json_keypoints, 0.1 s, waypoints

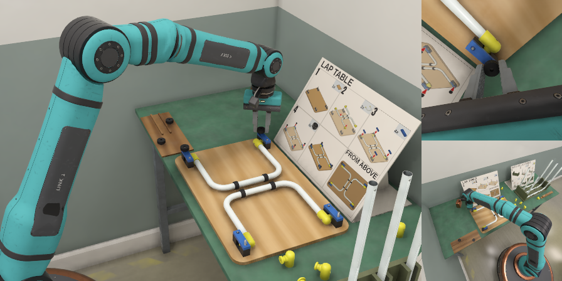R 842 200 761, 0 0 -100, -81 59 0, 25. Camera 138 -903 1546, 36 76 -54, 90 -44 -1
{"arm": {"points": [842.1, 200.8, 881.2, 860.1, 187.3, 761.2, 823.8, 213.6, 761.2]}}

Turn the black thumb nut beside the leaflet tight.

{"arm": {"points": [841.1, 200.4, 881.7, 846.6, 191.2, 761.8, 837.3, 208.9, 761.7]}}
